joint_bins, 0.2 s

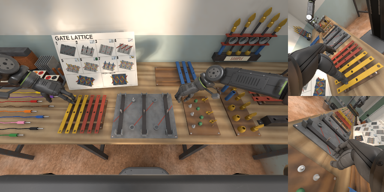R joints 80 56 -105 95 120 -47 -70, 471 -199 64, 0 0 -100, 0 100 0, 15, tips 12 25 104, 20 53 105, 5 53 105, -8 34 55, -18 33 50. L joints 102 81 -116 98 128 -68 -86, 414 361 148, 0 0 -100, 0 100 0, 81, tips 13 11 103, 20 -89 104, 5 -90 105, -8 -33 56, -18 -33 50. Torso joints 738. Base. Head 0 55. Camera 126 0 597, 57 0 -82, 0 -100 0

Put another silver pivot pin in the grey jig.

124 137 129 123 135 123 111 49 128 128 128 128 128 128 128 128 128 128 128 128 128 128 128 128 128 128 128 128 128 128 255 128 128 128 128 128 128 128 128 128 128 128 128 128 128 128 128 128 128 128 128 128
